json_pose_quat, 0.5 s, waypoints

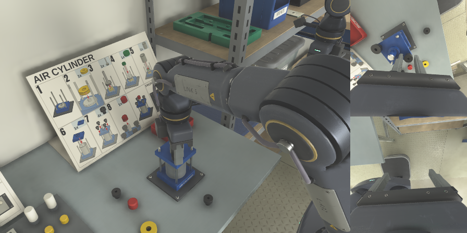R 329 -235 207, 0 0 -100, 0 -100 0, 110. L 471 224 139, 0 0 -100, -84 54 0, 30. Base. Camera 141 588 650, 53 -58 -62, -74 -67 -1
{"right": {"position": [0.329, -0.235, 0.207], "rotation": [0.000, 1.000, 0.000, -0.001], "gripper": 0.110}, "left": {"position": [0.471, 0.224, 0.139], "rotation": [0.002, 0.478, -0.878, -0.001], "gripper": 0.030}, "base": [0.000, 0.000, 0.000]}

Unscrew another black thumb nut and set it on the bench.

{"left": {"position": [0.470, 0.225, 0.139], "rotation": [0.001, 0.224, -0.975, 0.001], "gripper": 0.000}}
